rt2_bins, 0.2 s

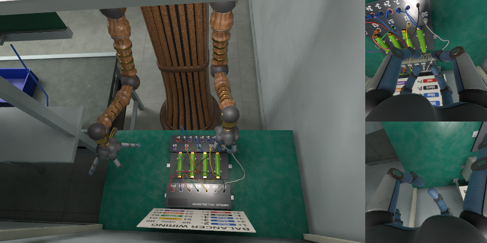R 658 -334 263, 25 0 -97, 77 61 19, 21, tips 0 -20 163, 145 0 159, 0 21 163, -146 0 158. L 565 270 258, 23 -2 -97, -56 81 -15, 45, tips 0 32 178, 32 0 178, 0 -32 179, -33 0 179. Base. Camera 931 176 1466, -39 -11 -92, -4 99 -10

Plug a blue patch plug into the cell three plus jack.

0 128 128 128 128 128 128 227 128 128 128 128 128 128 128 128 128 128 128 128 147 157 130 129 126 128 196 128 128 128 128 128 128 128 128 128 128 128 128 128 128 128
